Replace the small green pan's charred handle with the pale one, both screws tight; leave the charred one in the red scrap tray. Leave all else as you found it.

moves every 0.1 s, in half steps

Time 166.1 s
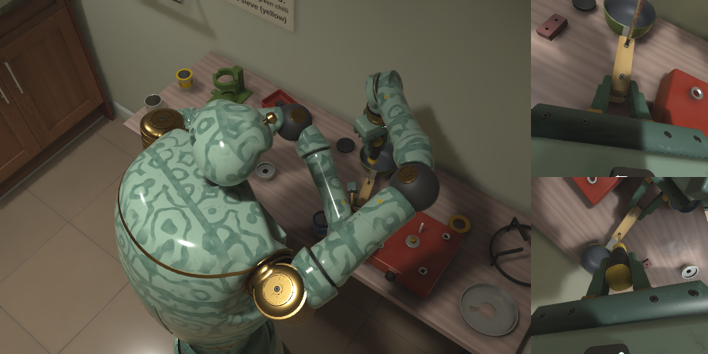C553 R559775473501600500412501453028e563712401 L554813458530561573592500462025e509750478

R500504500500514500500
R500504500500552500500
R500504500502586501500
R501504498502570501500
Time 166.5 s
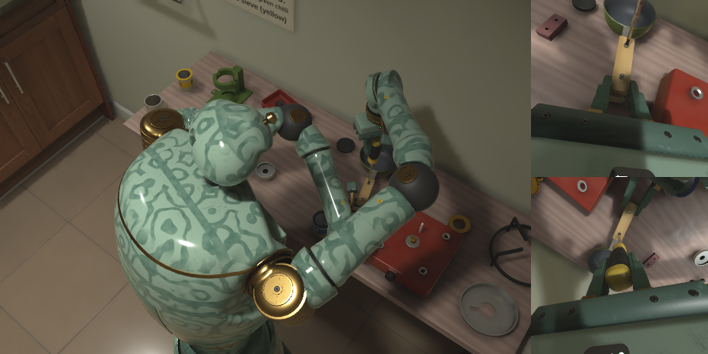C553 R559775473501600500402501481028e563712401 L554813458530561573592500462025e509750478

R501504498500534500500
R500504500
hold
hold
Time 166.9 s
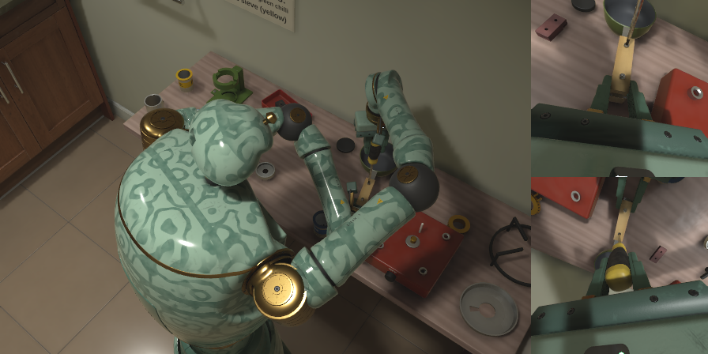C553 R559775473501600500400501492028e563712401 L554813458531561573592500461025e509750478

R501504498499498502500
R501504498499488502500
hold
R498504499500496500500
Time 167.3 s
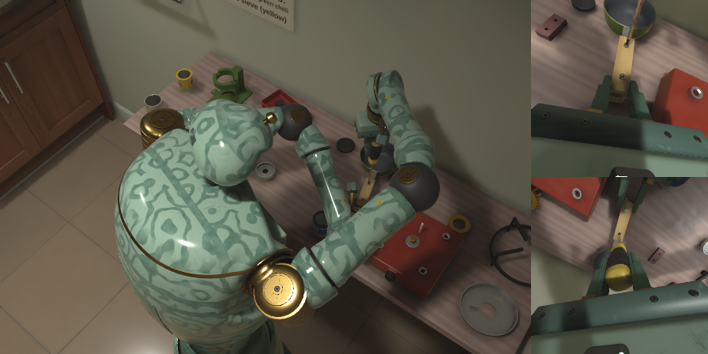C553 R560775473500600500401500487028e564713401 L554813458531561573592500461025e509750478

hold
hold
R498490499
R498480499
R498472499
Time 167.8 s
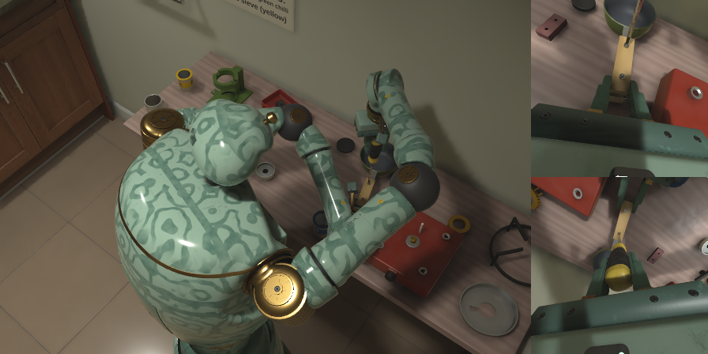C553 R559773473500600500401500487028e563712400 L555813458530561573592500462025e509750478

R498476499500492500500
R498486499500456500500
R499494497500416500500
R499498497501396498500
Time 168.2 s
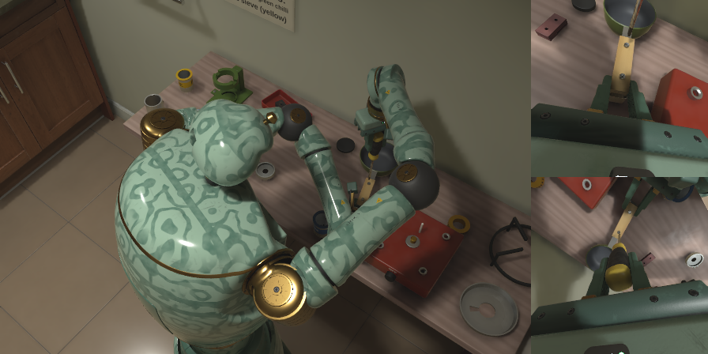C553 R559770473500600500409500457028e563710400 L555813458530561573592500462025e509750478

R497498497499392497500
R495500496499392497500
R497500497498392499500
R498498495500392500500
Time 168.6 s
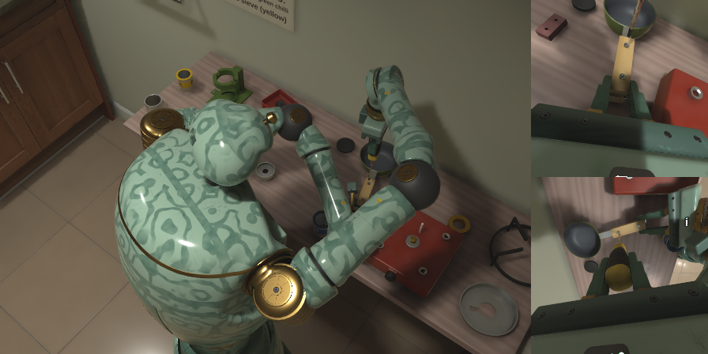C553 R559770472500600500466500406028e563709400 L555813458530561573592500462025e509750478

R497498497500392500500
R497498497500392500500
R500498496498392499500
R500498496501392498500
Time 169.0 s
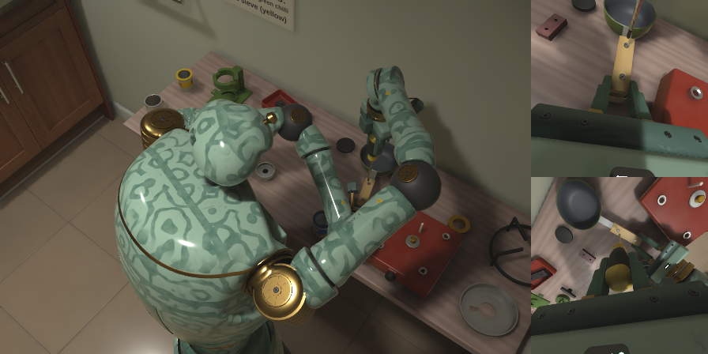C553 R559770471500600500543500409028e563708399 L555813458530561573592500462025e509750478

R500500496500392500500
R499498497498392499500
R499498497498390499500
R499498497500390500500
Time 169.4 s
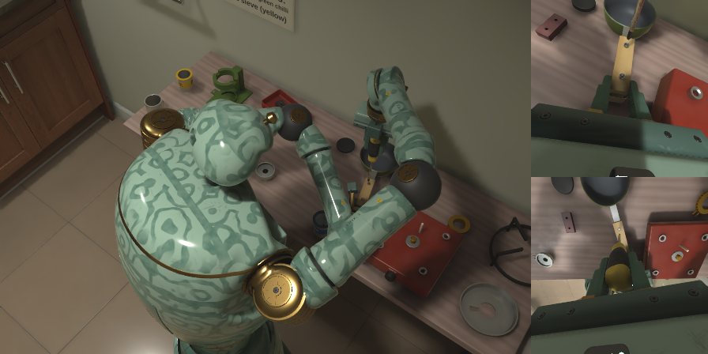C553 R559770471500600500594500467028e563708399 L554813458530561573592500462025e509750478

R500498496500392500500
R500498496501392498500
R499500497501392498500
R498500499498392499500
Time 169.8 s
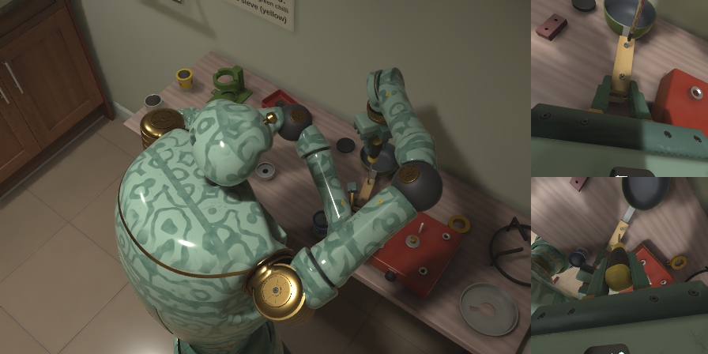C553 R559770470500600500590500543028e563707398 L554813458530561573592500462025e509750478

R498498499498392499500
R498498499500392500500
R499498497500392500500
R499498497498392499500
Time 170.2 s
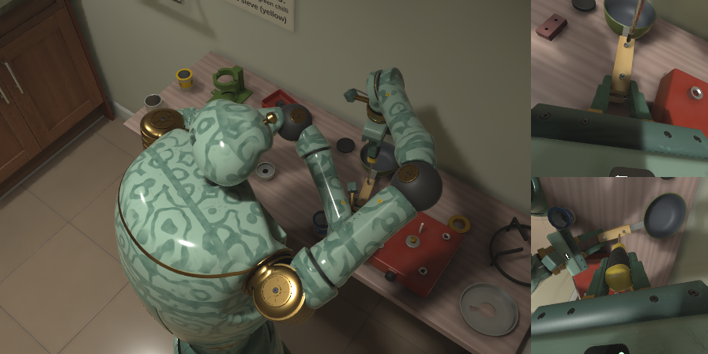C553 R558770470500600500533500594028e563707398 L554813458530561573592500462025e509750478

R498498499498392499500
R498498499500392500500
R498498499500392500500
R497498497500392500500
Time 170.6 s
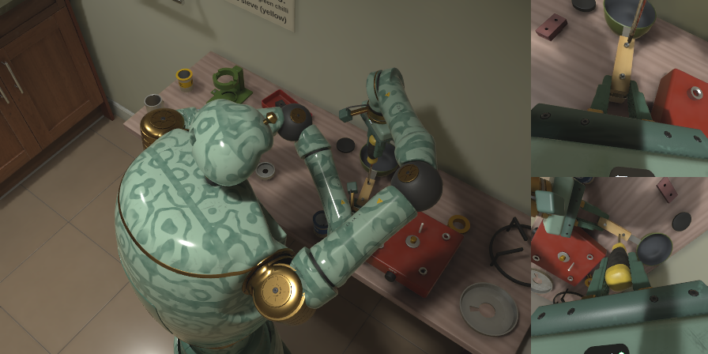C553 R558770470500600500457500590028e563707397 L555813458530561573592500462025e509750478

R496500494498398499500
R491500479498436499500
R486498465500474500500
R484498457
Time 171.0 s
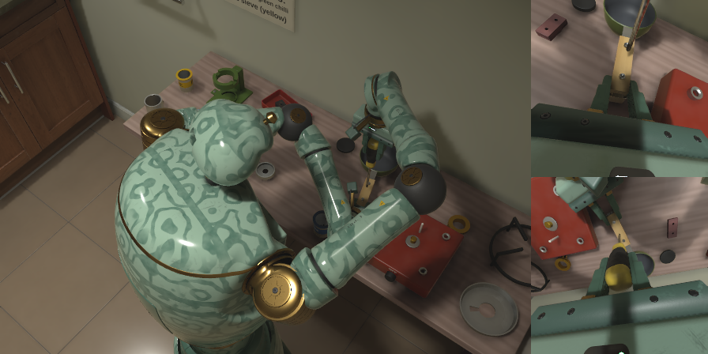C553 R557770466500600500419500559028e565706394 L554813458530561573592500462025e509750478

R485498460500500500500
R490498477
R495498492
hold
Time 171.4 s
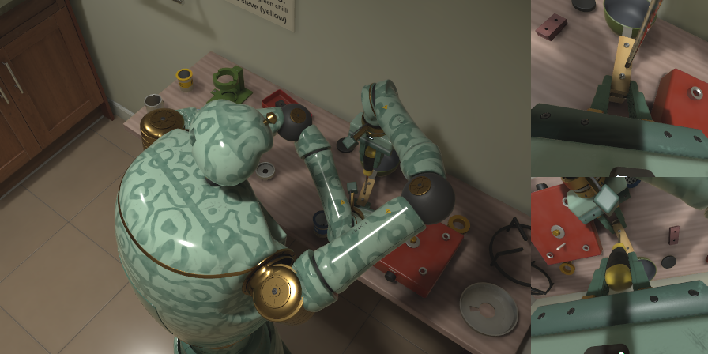C553 R555770460500600500419500559028e566704389 L554813458530561573592500462025e509750478

hold
R497508497
R496518494
R495518496
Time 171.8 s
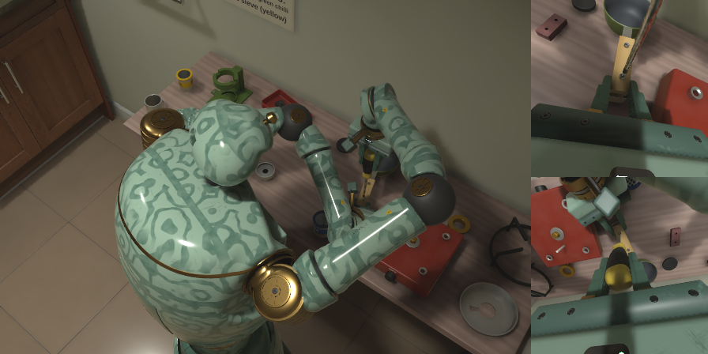C553 R554773459500600500419500559028e567705389 L554813458530561573592500462025e509750478

R498512499
R498510499
R500508500
R500506500
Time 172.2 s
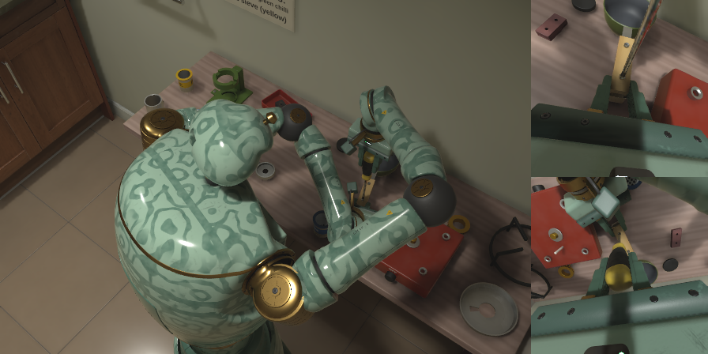C553 R554774460500600500419500559028e567706389 L554813458530561573592500462025e509750478

hold
hold
R501506498500544500500
R501506498500588500500
R501506498500608500500
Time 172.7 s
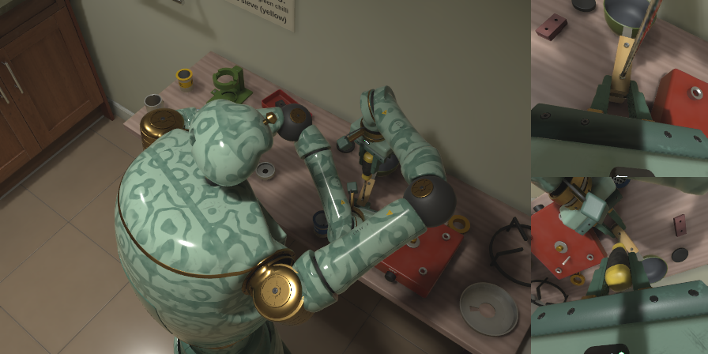C553 R554774459500600500440500580028e568707389 L554813458530561573592500462025e509750478

R499506497500612500500
R500506496500612500500
R500506496500612500500
R499506497499612502500
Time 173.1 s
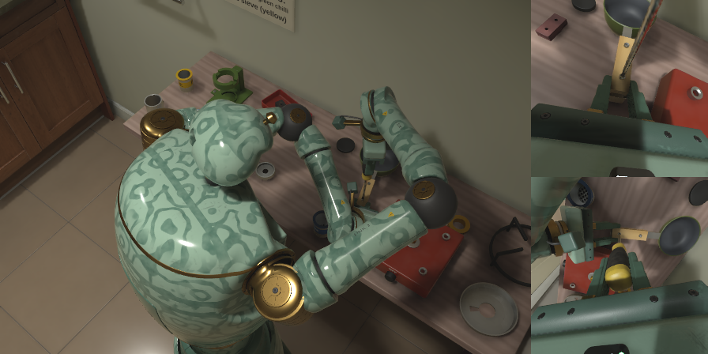C553 R554774459500600500516500599028e568707388 L554813458530561573592500462025e509750478

R499506497499610502500
R499504497499610502500
R497504497500610500500
R496504499499612502500
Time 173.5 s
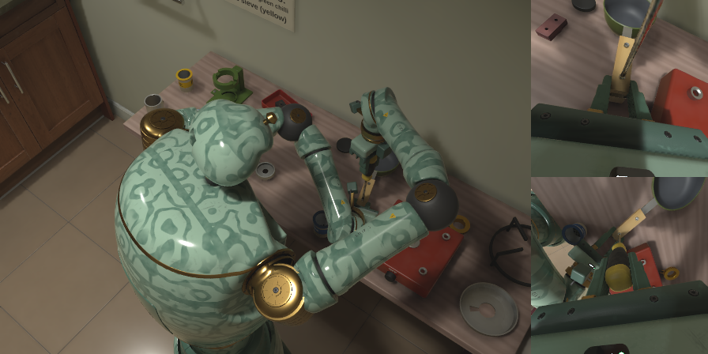C553 R554774459500600500582500558028e569708388 L554813458530561573592500462025e509750478

R496504499499612502500
R496504499499612502500e499500502
R496504499499610502500
R496504499499610502500
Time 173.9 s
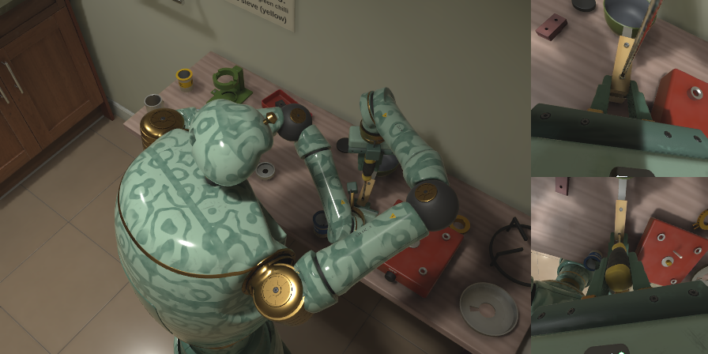C553 R554774459500600500598500481028e569708388 L554813458530561573592500462025e509750478

R498504499499612502500
R498504499501612503500
R497504501501612503500
R497504501499610502500
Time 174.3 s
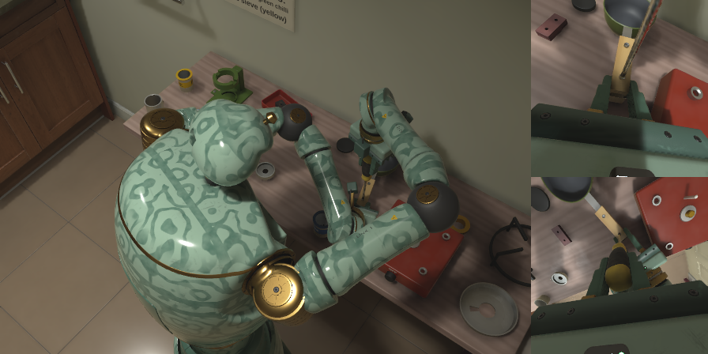C553 R554774459500600501555500416028e569710388 L554813458530561573592500462025e509750478

R497504501499610502500
R497504501501612503500
R498504499501612503500
R499504502501610503500
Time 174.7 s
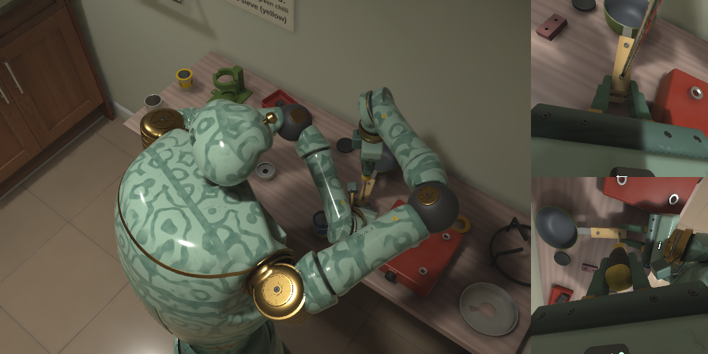C553 R554774459501600501478501402028e570711389 L554813458530561573592500462025e509750478

R499504502501610503500
R499504502501610503500
R500504500501610503500
R502504501501612503500
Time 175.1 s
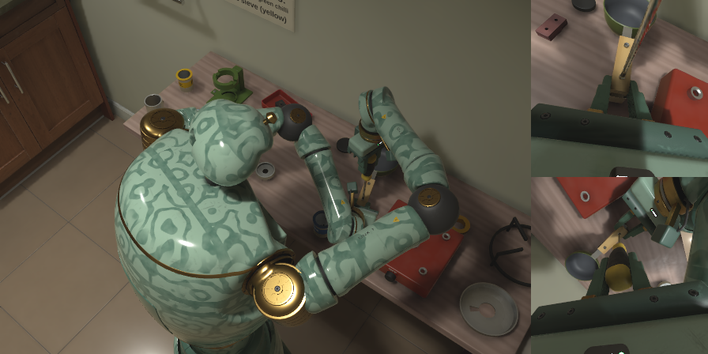C553 R554774459501600500415501447028e570713389 L554813458530561573592500462025e509750478

R500504500502606501500
R500504500500568500500
hold
hold
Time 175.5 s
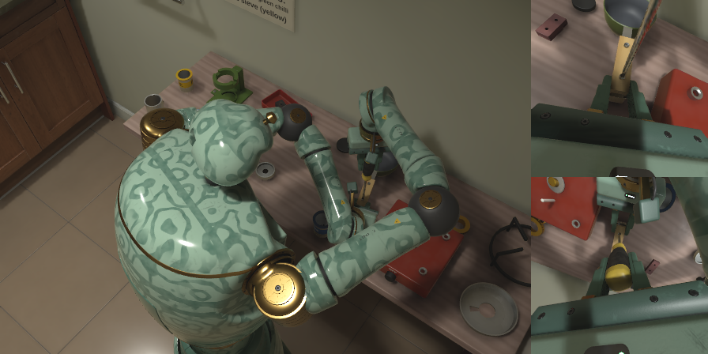C553 R554774460500600500400500494028e571715389 L554813458530561573592500462025e509750478

hold
R500500500500500500500
R500494500500494500500
R498494499500454500500
R498496499500412500500
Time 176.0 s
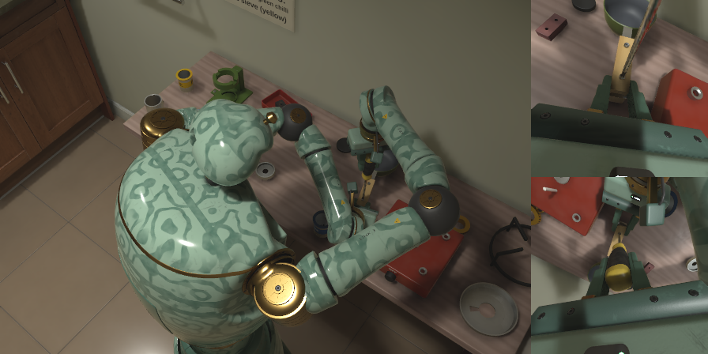C553 R554774460500600500404500472028e571714389 L554813458530561573592500462025e509750478

R498498499500392500500
R498496499501388498500
R498498499499386497500
R497500497499386497500
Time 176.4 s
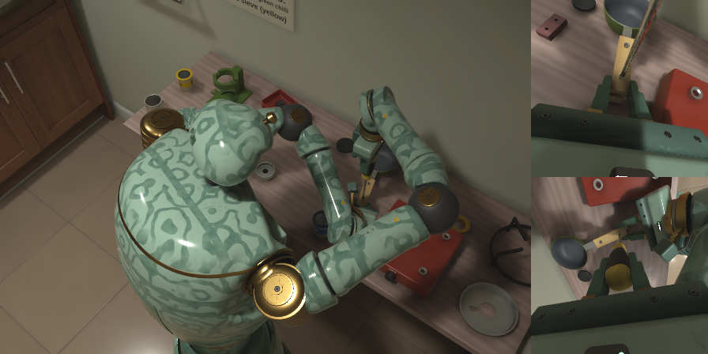C553 R554774459500600500454500411028e570712389 L554813458530561573592500462025e509750478

R498498499500388500500
R499498497500388500500
R501498498498388499500
R501498498499386497500
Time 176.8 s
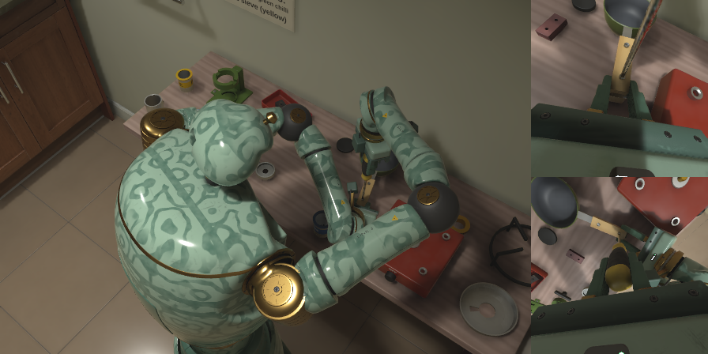C553 R554774459500600500534500406028e570710388 L554813458530561573592500462025e509750478

R500498500501386498500
R498498499500386500500
R501498498498386499500
R501498498498386499500
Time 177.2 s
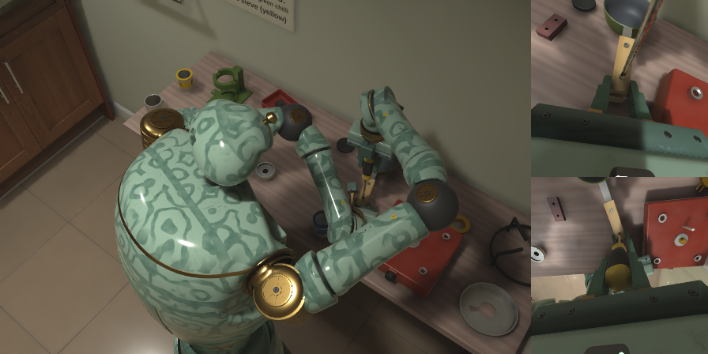C553 R554773459500600500592500461028e569709388 L554813458530561573592500462025e509750478

R500500500500388500500
R500500500500388500500
R500498500500386500500
R500498500500386500500
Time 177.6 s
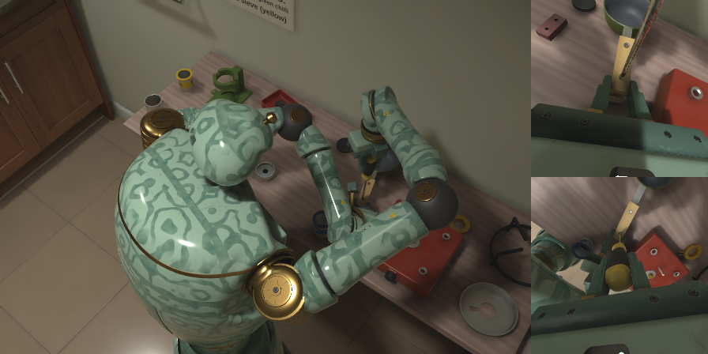C553 R554774459499600500591501541028e569708388 L554813458530561573592500462025e509750478

R500498500501386498500
R500498500499386497500
R500498500498386499500
R499498502498386499500
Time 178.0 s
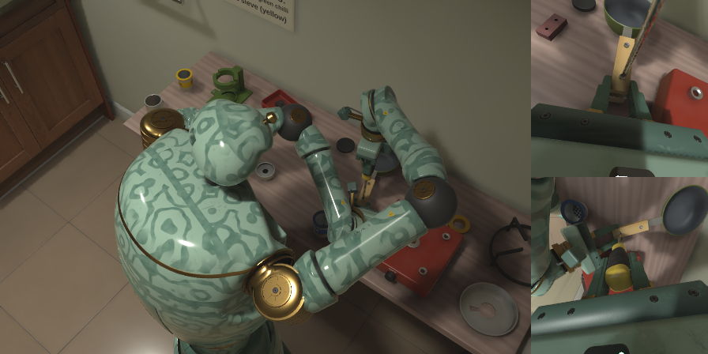C553 R554774459500600499532501595028e568707389 L554813458530561573592500462025e509750478

R499500502500386500500
R499500502500394500500
R500504500500432500500
R498508499500480500500
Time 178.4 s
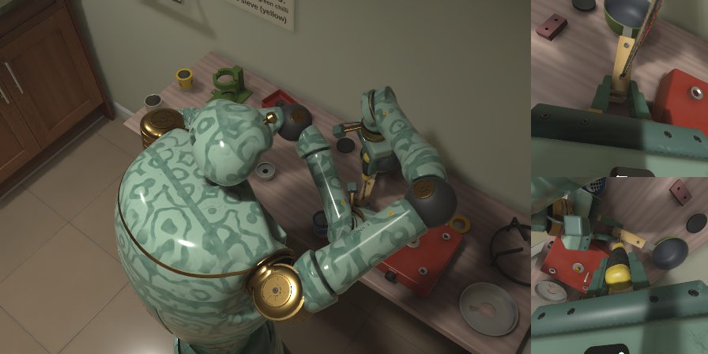C553 R555774459500600500472500596028e568707389 L554813458530561573592500462025e509750478

R498506499500542500500
R499506497500588500500
R499506497500610500500
R499504497499614502500
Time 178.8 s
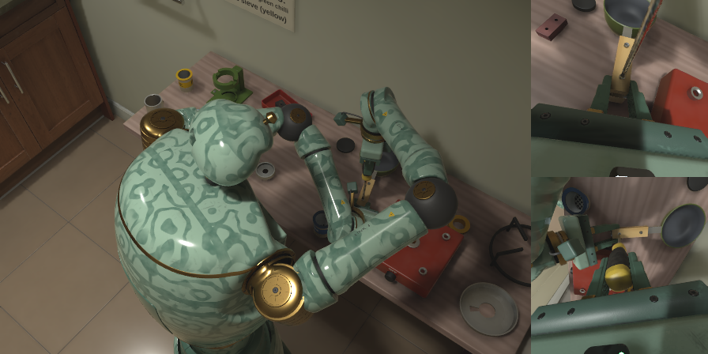C553 R554774459500600500532500595028e568707389 L554813458530561573592500462025e509750478

R499504497499616502500
R499504497499616502500
R497504497500616500500
R496504499500614500500
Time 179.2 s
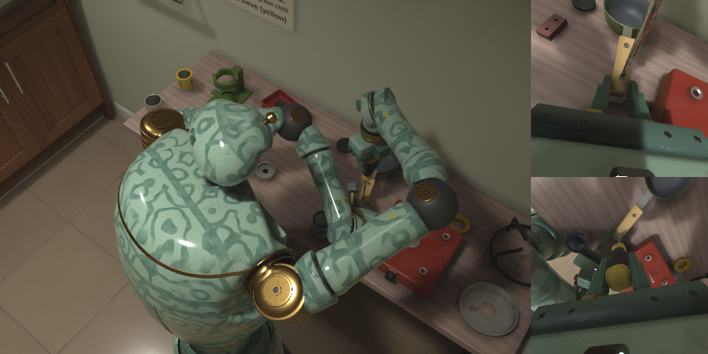C553 R554774459500600500591500541028e569709388 L554813458530561573592500462025e509750478

R498504499499614502500
R498504499499616502500
R496504499499616502500
R496504499501616503500
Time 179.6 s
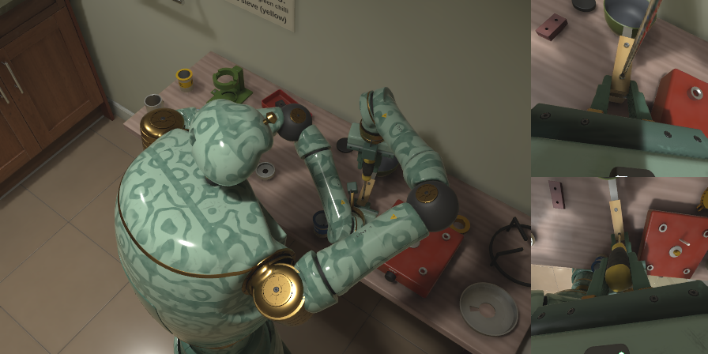C553 R554774459500600500592500461028e569710389 L554813458530561573592500462025e509750478

R498504499501616503500e503506497
R498504499501616503500
R497504501499616502500
R497504501499616502500
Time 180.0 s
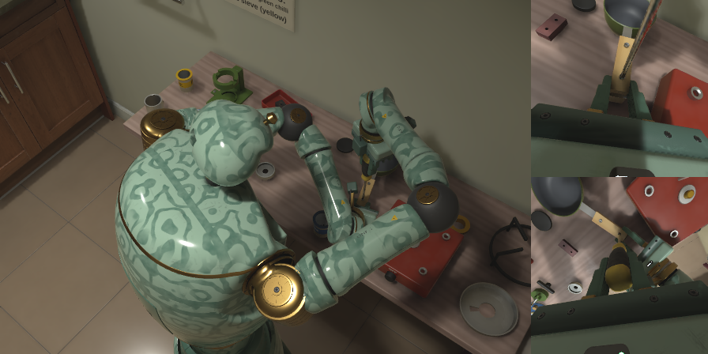C553 R554774459500600500534500406028e570711388 L554813458530561573592500462025e509750478

R497504501501616503500
R500504500501616503500
R500504500501616503500
R499504502501616503500
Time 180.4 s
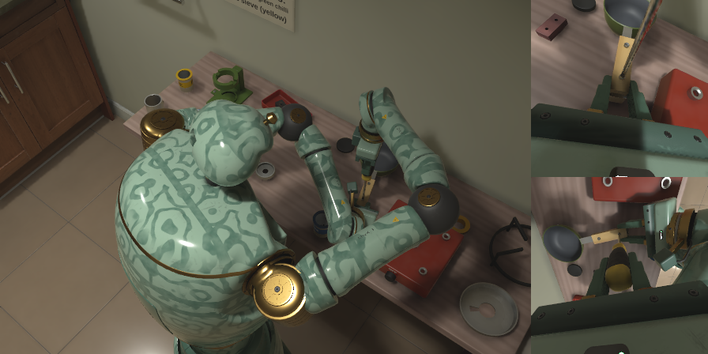C553 R554774459500600500453501412028e570712389 L554813458530561573592500462025e509750478

R499504502502614501500
R500504500502616501500
R502504501502616501500
R502504501501608503500
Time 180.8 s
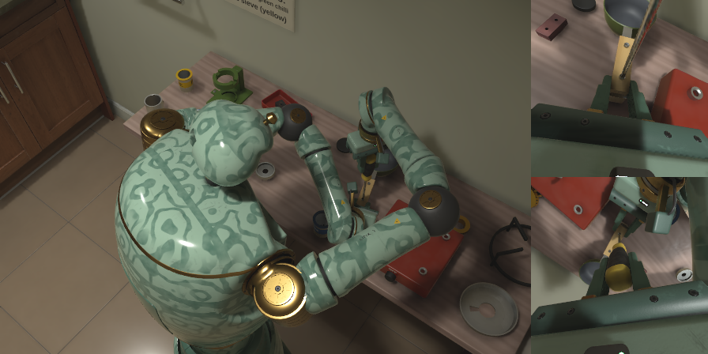C553 R554774460501600500404501474028e571714389 L554813458530561573592500462025e509750478

R502504501499570502500
R500504500500528500500
hold
hold
R500500500
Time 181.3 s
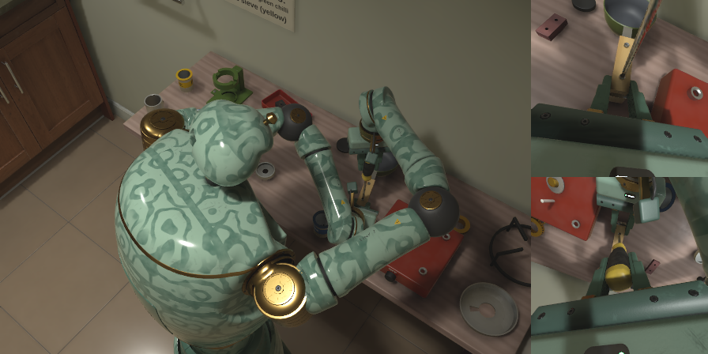C553 R554774460500600500400500494028e571715389 L554813458530561573592500462025e509750478

R500494500500494500500
R498494499500456500500
R498494499501412498500
R498498499501390498500
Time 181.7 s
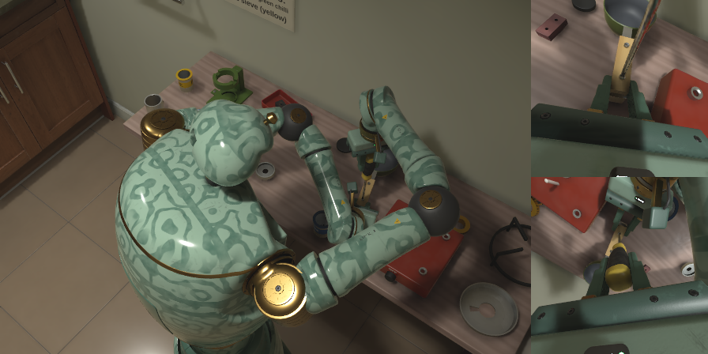C553 R554774460500600500407501463028e571714389 L554813458530561573592500462025e509750478

R499498497498388499500
R498498499498388499500
R498498499498388499500
R499498497500386500500
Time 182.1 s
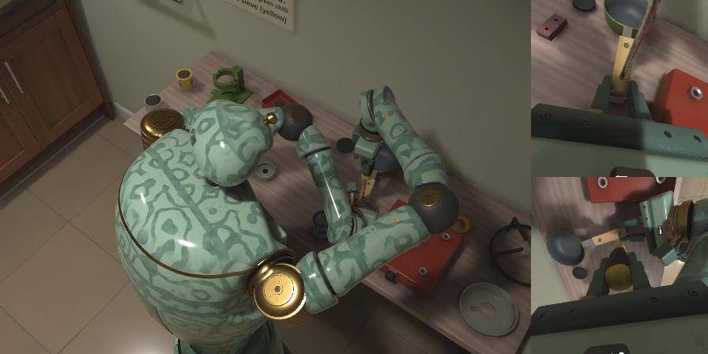C553 R554774459500600500463500407028e570712389 L554813458530561573592500462025e509750478

R499498497501386498500
R499498497501386498500
R498500499498386499500
R500500500498386499500
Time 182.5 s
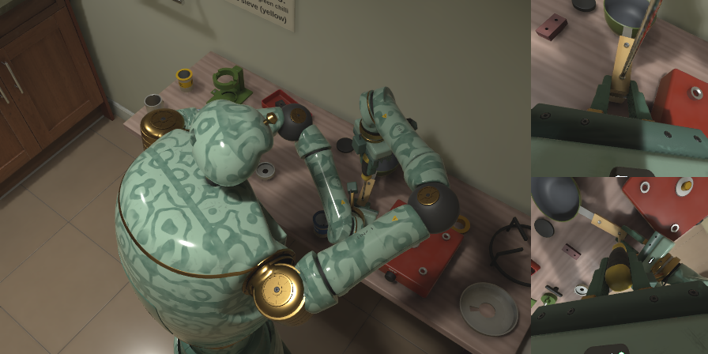C553 R554774459500600500544500410028e570710388 L554813458530561573592500462025e509750478

R500498500500388500500
R501498498500386500500
R501498498500386500500
R500498500500388500500
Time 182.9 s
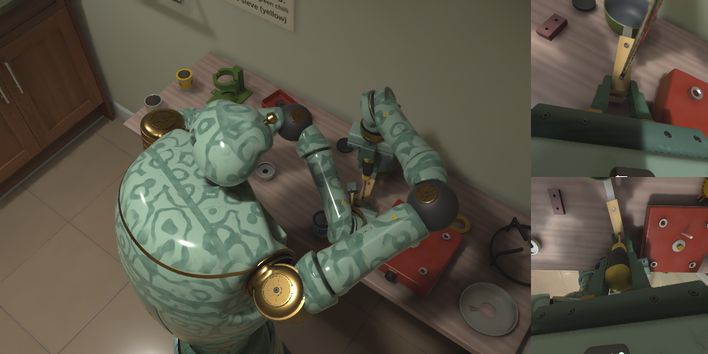C553 R554774459499600500596501471028e569709388 L554813458530561573592500462025e509750478

R500498500501388498500
R500498500501386498500
R500498500498386499500
R500498500498386499500
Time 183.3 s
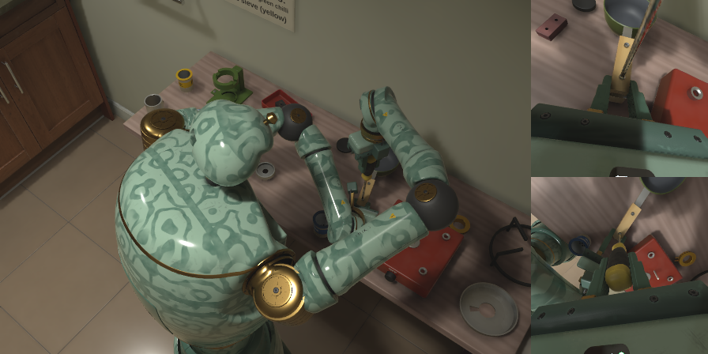C553 R554774459500600500586501550028e569708388 L554813458530561573592500462025e509750478

R500500500498386499500
R500500500500386500500
R499498502500386500500
R499498502500386500500
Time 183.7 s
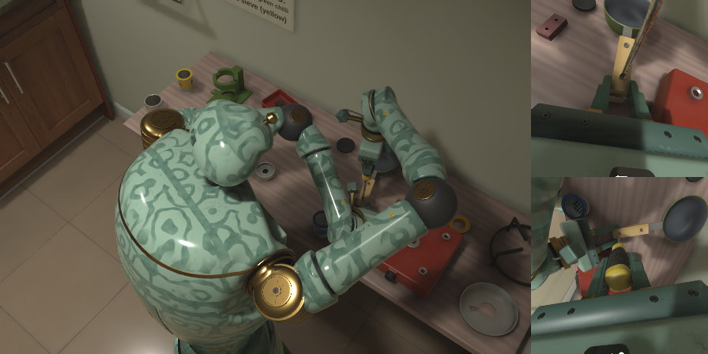C553 R554774459500600500521500598028e568707389 L554813458530561573592500462025e509750478

R499500502499394497500
R500504500499432497500
R498508499500482500500
R499508497500542500500
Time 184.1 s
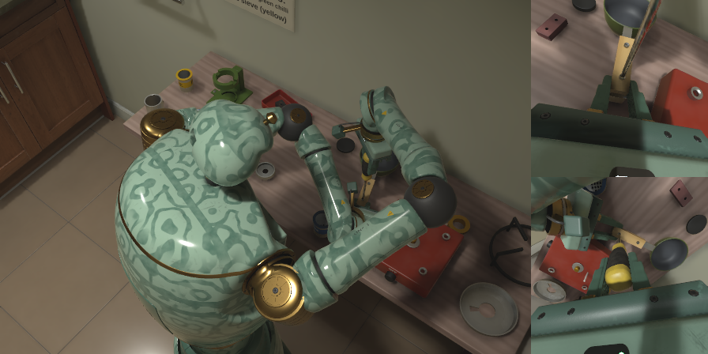C553 R554774459500600500473500596028e568707389 L554813458530561573592500462025e509750478

R499506497500588500500
R501506498499610502500
R499504497499614502500
R499504497500614500500
